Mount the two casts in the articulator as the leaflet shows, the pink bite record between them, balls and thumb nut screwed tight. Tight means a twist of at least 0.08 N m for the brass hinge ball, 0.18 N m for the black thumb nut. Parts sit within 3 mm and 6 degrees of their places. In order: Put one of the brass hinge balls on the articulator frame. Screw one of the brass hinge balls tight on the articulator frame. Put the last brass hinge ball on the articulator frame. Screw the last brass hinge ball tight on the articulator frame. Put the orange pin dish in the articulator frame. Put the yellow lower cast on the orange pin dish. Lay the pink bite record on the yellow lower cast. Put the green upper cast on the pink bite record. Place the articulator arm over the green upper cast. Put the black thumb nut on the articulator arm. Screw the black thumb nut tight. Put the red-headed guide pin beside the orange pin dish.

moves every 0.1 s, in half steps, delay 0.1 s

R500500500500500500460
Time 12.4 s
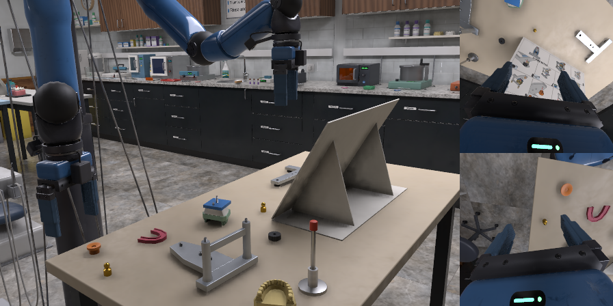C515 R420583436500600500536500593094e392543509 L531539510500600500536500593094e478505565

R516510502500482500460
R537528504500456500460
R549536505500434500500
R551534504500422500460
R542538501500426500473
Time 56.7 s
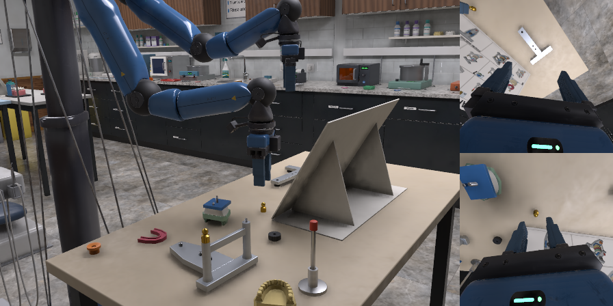C515 R515591513500600499536501593040e439536533 L541539581500600499505501600094e475505616

hold
hold
hold
hold
hold
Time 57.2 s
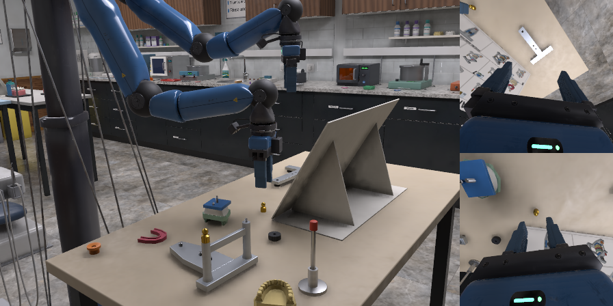C515 R516592511500600500536500593040e439536533 L542539579500600500505500600094e475505615

hold
hold
hold
R499524496
R496544495
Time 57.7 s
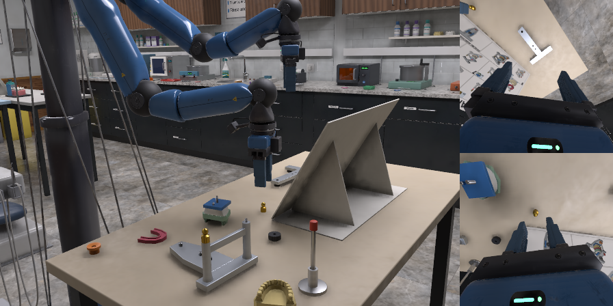C515 R516592511500600500536500593040e439536533 L542539580500600500505500600094e475505615

R495532497500502500500
hold
R500500500
hold
R500502500
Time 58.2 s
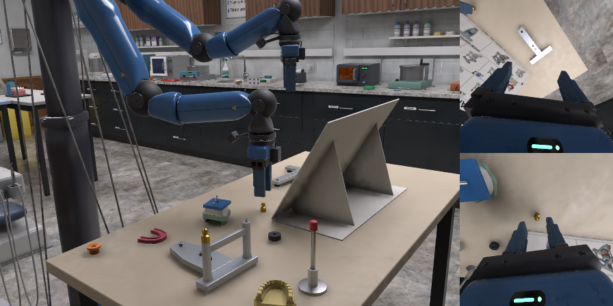C515 R515598511500600500537500593040e439536533 L542539580500600500505500600094e475505615

R500518500
R501534502
R501542502
R501544502
R500536500
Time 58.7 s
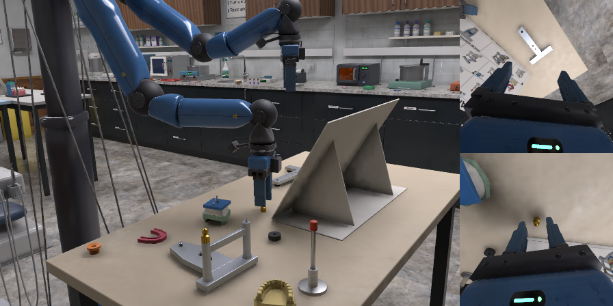C515 R516606511500600500537500593040e440535532 L542539580500600500505500600094e475505615

R500522500500498500460
R500510500
hold
hold
hold
